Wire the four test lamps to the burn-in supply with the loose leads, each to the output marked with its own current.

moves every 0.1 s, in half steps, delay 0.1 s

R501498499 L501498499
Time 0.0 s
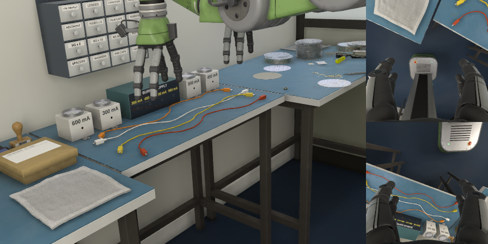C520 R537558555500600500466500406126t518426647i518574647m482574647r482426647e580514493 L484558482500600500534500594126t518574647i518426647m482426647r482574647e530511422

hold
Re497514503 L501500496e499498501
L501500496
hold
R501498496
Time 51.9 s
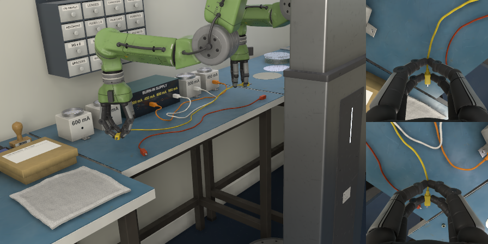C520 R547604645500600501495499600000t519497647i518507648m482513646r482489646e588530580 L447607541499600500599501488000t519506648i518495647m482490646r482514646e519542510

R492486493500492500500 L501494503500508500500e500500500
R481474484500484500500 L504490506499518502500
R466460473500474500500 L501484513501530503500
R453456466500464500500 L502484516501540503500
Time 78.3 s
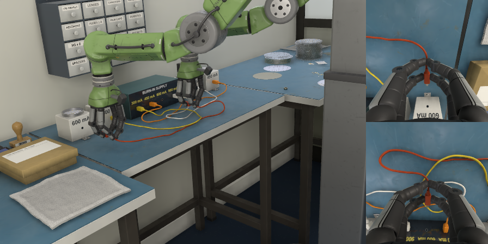C520 R501608605499600502437500423000t518497646i518507647m482513646r482490646e574530581 L440608540498600502428500430000t519503646i518493647m482488646r482512646e512534509

hold
B508500500
B519500500
B529500500
B530500500
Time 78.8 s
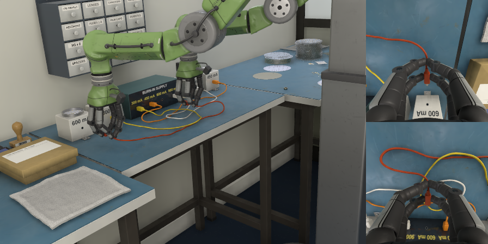C520 R498607607498600502437501423000t518497646i518507647m482513646r482490646e569530585 L437607543497600503428500430000t519503646i518493647m482488646r482512646e507534514

B523500500
hold
hold
hold
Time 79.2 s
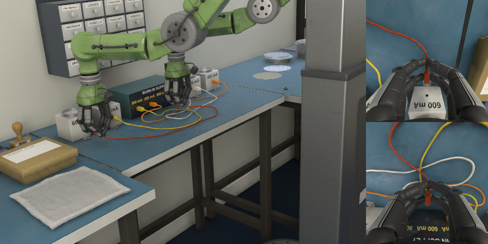C520 R490609615500600501437500423000t518497646i518507647m482513646r482490646e565530589 L429609551499600502428500430000t519503646i518493647m482488646r482512646e503534518

hold
hold
hold
hold
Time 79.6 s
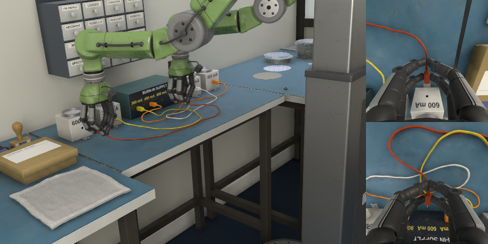C520 R492608613499600502437501423000t518497646i518507647m482513646r482490646e565530589 L431607548498600502428500430000t519503646i518493647m482488646r482512646e503534518

hold
hold
hold
R505496498 L505496498
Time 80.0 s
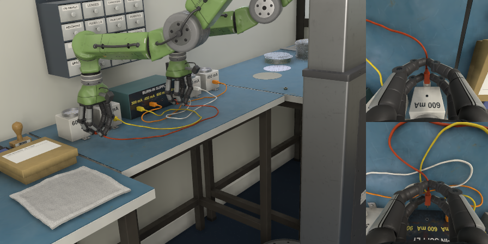C520 R491608614499600501437500423000t518497646i518507647m482513646r482490646e565530589 L431608549498600502428500430000t519503646i518493647m482488646r482512646e503534518

L502498501
hold
hold
hold
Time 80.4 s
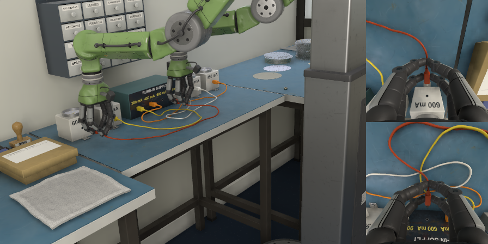C520 R492608613499600502437500423000t518497647i518507647m482513646r482490646e565530589 L431608549498600502428500430000t519503646i518493647m482488646r482512646e503534518

hold
R496496505 L496496505498500499500
R486496514498500499500 L488498514497500497500
R476498523 L479498524495500496500
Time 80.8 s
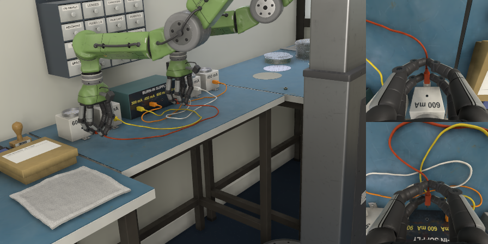C520 R491608614499600502437500423000t518497647i518507647m482513646r482490646e562529590 L430608550499600501428500430000t519503646i518493647m482488646r482512646e500533520

R472500527497500497500 L476500527493500495500
R474498526 L477498525495500496500
R479498520498500499500 L481500520
R488498513 L488498514
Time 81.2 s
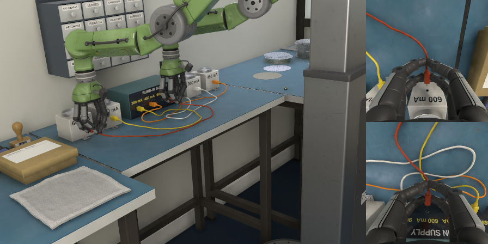C520 R485608620501600500437500423000t518497647i518507647m482513646r482490646e554525595 L425608555502600498428500430000t519503646i518493647m482488646r482512646e492529525

R494498510 L494498509500500500500
R497502507 L495500507
R495504507 L495504507
R495504507 L494502509
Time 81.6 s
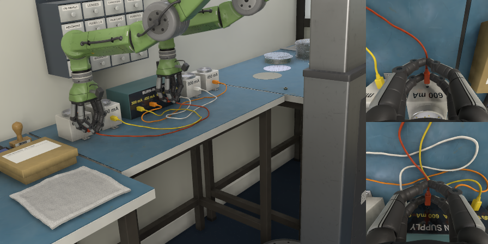C520 R483608621501600499437500423000t518497647i518507647m482513646r482490646e551523596 L422608557502600498428500430000t519503646i518493647m482488646r482512646e488527526

R493500508 L495502507
R492498510 L492496510
R488496513 L488494513
R485496516 L482494517
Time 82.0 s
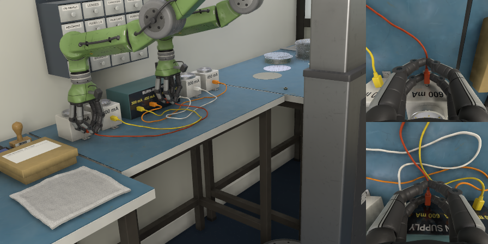C520 R481609623501600499437500423000t518497647i518507647m482513646r482490645e549522598 L422609558503600498428500430000t519503646i518493647m482488646r482512646e486525528

R479496520 L479496520
R476496521 L478494521
R478496521 L475492524
R478496521501500503500 L476492522
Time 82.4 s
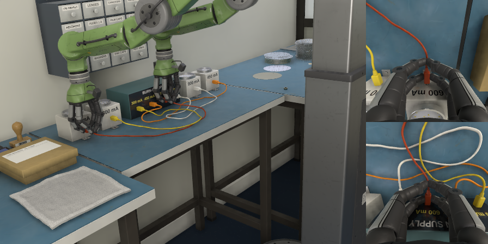C520 R480609624502600499437500422000t518497647i518507647m482513646r482490645e545519599 L420609559503600497429501430000t519503646i518493647m482488646r482512646e483523530

hold
hold
hold
hold
R486496514 L486496514
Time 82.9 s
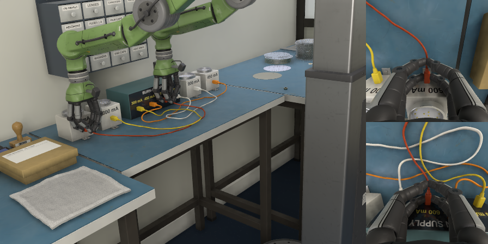C520 R480609624502600499437500422000t518497647i518507647m482514646r482490645e545519600 L420609559504600497429501430000t519503646i518493647m482488646r482512646e482523530

R492496510 L493496508
R496498505 L496496505
R499498502 L499496502
R502498501 L502498501
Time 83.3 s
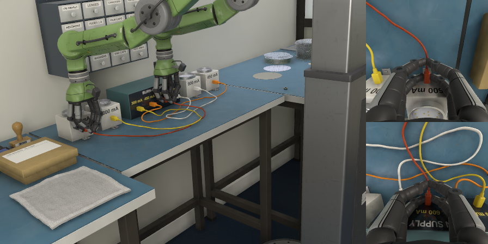C520 R480609624501600499437500422000t518497647i518507647m482514646r482490645e548521598 L420609559503600497428500430000t519503646i518493647m482488646r482512646e485525529

R504498500 L503498499
R505498498 L504498500
L504498500
hold
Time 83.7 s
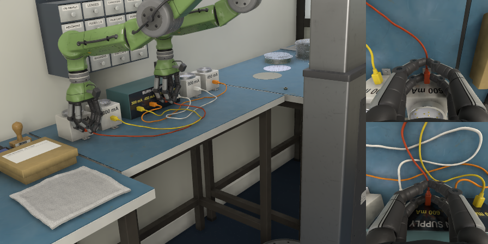C520 R480609623501600499437500423000t518497647i518507647m482513646r482490645e549522598 L420609559503600498428500430000t519503646i518493647m482488646r482512646e486526528

hold
L505498498
R505498498
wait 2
R502498501t501520488i500469481m500471485r500527485 L502498501t500481488i500531480m500528484r500471484
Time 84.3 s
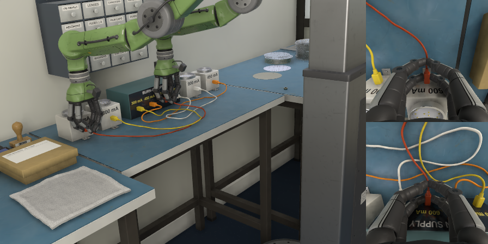C520 R481609623501600499437500423000t518497647i518507647m482513646r482490645e550522597 L420609559502600498428500430000t519503646i518493647m482488646r482512646e487526528

R498498504t501504494i500487491m500485493r500512493 L498498504t500496495i500513491m500513493r500486493
Rt500487499i500508498m500503499r500493499 Lt500513499i500491498m500495499r500505499
Rt500484500i500517500m500510501r500487501 Lt500516501i500483500m500488501r500512501
R502498501t500479501i500520501m500512501r500486501 L502498501t500521502i500479501m500487501r500513501
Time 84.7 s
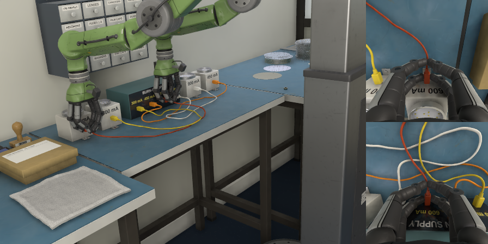C520 R480609624501600499437500422007t518487645i518511645m482516645r482485645e548522598 L420609559503600498428500430008t519513645i518488645m482484645r482516646e485525528

R505496498t500488501i500519502m500510501 L508496497t500512501i500486501r500510501
R509486493t500495501m500504501r500496501 L511486494i500495500m500496500r500504500
R513472490i500502500 L511470489r500501500
R519450486i500497500m500499500r500501500 L518450483t500499500m500501500r500499500
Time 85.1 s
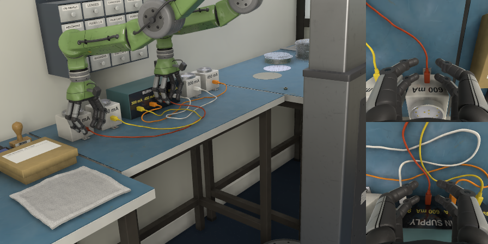C520 R481606623501600499437500422036t518476647i518528646m482525647r482475647e551523596 L421606558502600498428500430033t519524646i518475646m482475646r482525647e488526527

R526432483r500501500 L521432476
R543426479500504500500 L527424461499498502500
R560424475500506500500 L533424446501496503500
R567430473500508500500 L536430439502494501500
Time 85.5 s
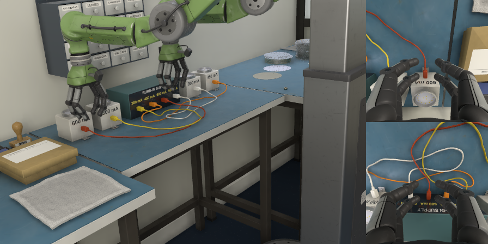C520 R489591618500600500435500424032t518476647i518524646m482524647r482476647e563524592 L426591551501600499429499429032t519523646i518476646m482476646r482524647e497529521

R564440476500508500500 L532438442502494501500
R548458483 L524456456502496501500
R528476490499502497500 L513476473500498500500
R512490496499502497500 L505490487
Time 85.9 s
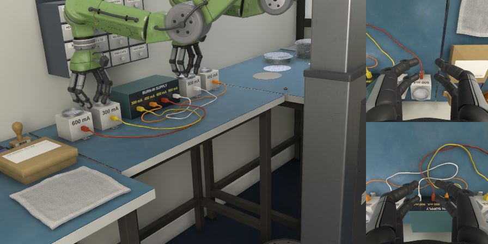C520 R500581614499600500432500426032t518476647i518524646m482524647r482476647e572524588 L431582541499600501432500427032t519523646i518476646m482476646r482524647e504529516

hold
R503500499
hold
L504496500
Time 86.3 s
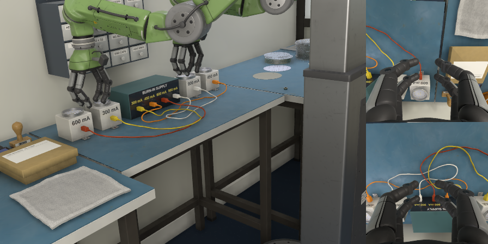C520 R500581614500600500432500427032t518476647i518524646m482524647r482476647e573524588 L431582541500600500432500427032t519523646i518476646m482476646r482524647e504529516

hold
hold
R502500501
hold
